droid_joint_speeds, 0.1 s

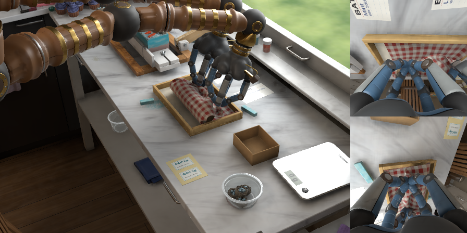R joints -36 84 100 47 83 101 32, 767 -56 67, -39 0 -92, -67 69 28, 2, tips 0 -12 174, 11 0 173, 1 10 172, -9 -1 172. L joints 12 80 -92 47 -83 100 -7, 772 86 67, -39 0 -92, 67 -69 -28, 3, tips 0 11 179, 10 -3 178, -1 -12 178, -8 0 178. Torso joints 393. Base. Camera 134 -1141 965, 32 73 -61, 90 -43 -4

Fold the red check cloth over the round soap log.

[0.05, -0.01, 0.00, -0.09, 0.00, 0.00, 0.04, 1.00, 0.000, 0.000, 0.000, 0.000, 0.000, 0.000, 0.000, 0.000, 0.000, 0.000, 0.000, 0.000, -0.01, 0.00, 0.00, -0.01, 0.00, 0.00, -0.01, 1.00, 0.000, 0.000, 0.000, 0.000, 0.000, 0.000, 0.000, 0.000, 0.000, 0.000, 0.000, 0.000, 0.000, 0.000, 0.000, 0.00]
